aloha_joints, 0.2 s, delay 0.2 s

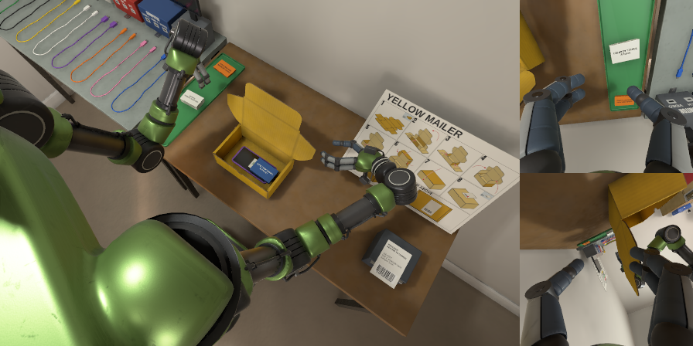R joints 24 20 82 59 -86 -161, 584 -220 944, -13 93 -35, -94 0 34, 65, tips 0 -42 145, 12 41 147, -12 41 146. L joints -1 15 118 -44 -112 -124, 527 284 983, 9 2 -100, 20 98 4, 60, tips 0 39 145, 12 -38 147, -12 -38 146. Torso joints 607. Base. Camera 135 -301 1757, 29 24 -93, 61 -79 -2
[-0.025, 0.264, 2.061, -0.775, -1.951, -2.161, 0.48, 0.000, 0.039, 0.145, 0.012, -0.038, 0.147, -0.012, -0.038, 0.146, 0.418, 0.353, 1.434, 1.035, -1.505, -2.817, 0.52, 0.000, -0.042, 0.145, 0.012, 0.041, 0.147, -0.012, 0.041, 0.146, 0.607, 0.000, 0.000, 0.000]

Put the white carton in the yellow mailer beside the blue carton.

[0.109, 0.243, 1.794, -0.752, -1.903, -1.901, 0.47, 0.000, 0.039, 0.145, 0.012, -0.038, 0.147, -0.012, -0.038, 0.146, 0.419, 0.353, 1.433, 1.036, -1.505, -2.818, 0.52, 0.000, -0.042, 0.146, 0.012, 0.041, 0.147, -0.012, 0.041, 0.146, 0.607, 0.000, 0.000, 0.000]
